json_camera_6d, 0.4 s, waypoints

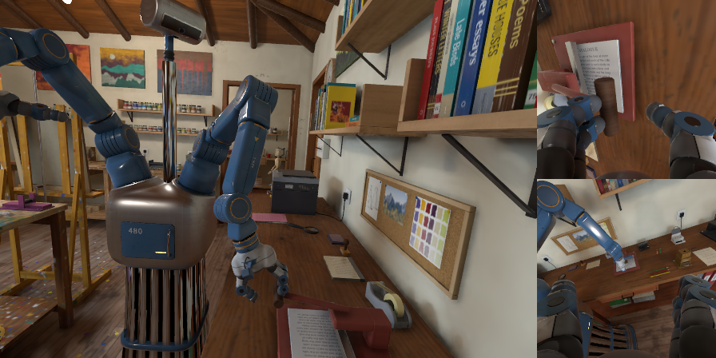R -466 -105 485, 90 43 6, -16 47 -87, 115, tips 0 -72 116, 15 70 117, -15 70 117. L -8 269 622, 35 92 15, -94 34 7, 50, tips 0 35 116, 15 -38 117, -16 -38 117. Camera 1374, 6 -98 -17
{"right": {"position": [-0.466, -0.105, 0.485], "rotation": [0.404, -0.774, -0.488, -0.159, 0.465, -0.871], "gripper": 0.115, "thumb": [0.000, -0.072, 0.116], "index": [0.015, 0.070, 0.117], "middle": [-0.015, 0.070, 0.117]}, "left": {"position": [-0.008, 0.269, 0.622], "rotation": [-0.009, 0.167, -0.986, -0.937, 0.342, 0.066], "gripper": 0.050, "thumb": [0.000, 0.035, 0.116], "index": [0.015, -0.038, 0.117], "middle": [-0.016, -0.038, 0.117]}}

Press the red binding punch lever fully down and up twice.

{"right": {"position": [-0.464, -0.103, 0.483], "rotation": [0.405, -0.773, -0.489, -0.159, 0.467, -0.870], "gripper": 0.115, "thumb": [0.000, -0.072, 0.116], "index": [0.015, 0.070, 0.117], "middle": [-0.015, 0.070, 0.117]}, "left": {"position": [-0.010, 0.285, 0.625], "rotation": [-0.016, 0.167, -0.986, -0.944, 0.322, 0.070], "gripper": 0.035, "thumb": [0.000, 0.035, 0.116], "index": [0.016, -0.027, 0.117], "middle": [-0.015, -0.027, 0.117]}}
